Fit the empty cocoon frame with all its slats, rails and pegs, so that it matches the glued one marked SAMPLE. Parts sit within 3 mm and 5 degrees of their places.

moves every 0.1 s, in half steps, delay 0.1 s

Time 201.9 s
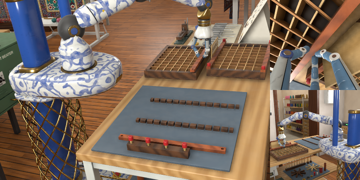C526 R568656644494600497594505466013t500476647i503506644m490506643e499565623

R500502500
hold
hold
Rt500511495i498494497m501496498
Rt500501500i499500500m501500500
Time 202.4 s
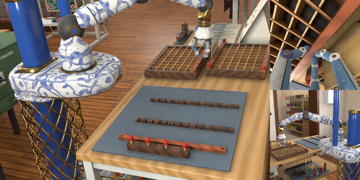C526 R568657644493600497594505467013t500476647i503506644m489506643e499566623

Rt500499500i501500500m499500500
Rt500498500i502500500m498501500
Rt500498500i503500500m497501500
Rt500498499i504501500m497501500
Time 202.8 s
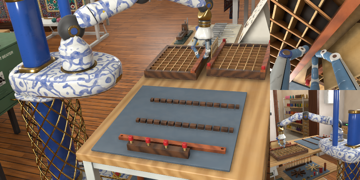C526 R568657644493600497594505467017t500473647i503508644m488507643e499566623

Rt500494500i515505502m492504502
Ri523508502m491505502
Rt500498500i525509502m492505502
Rt500502500i522508502m495503502
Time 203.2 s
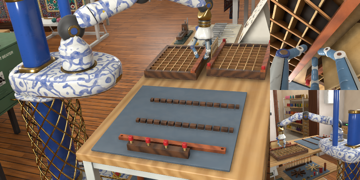C526 R568657644493600497594505466037t500468647i521513645m479511645e499566623

Rt500504500i510504502
Rt500504500i498499501m498501501
Ri493497500m499501500
Ri493497500
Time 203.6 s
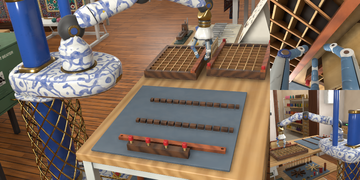C526 R568657644493600497594505466042t500472647i528515646m476513647e499566623

hold
R498490500
R494472503
R482468506502502498500
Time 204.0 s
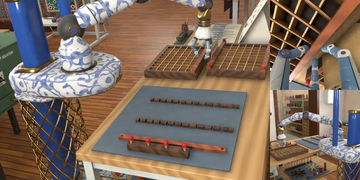C526 R568656644493600497594505466039t500472647i524513646m476514646e499565623

R461482511503506494500
R449498516503510492500
R447506519503510492500
R465514511501506494500
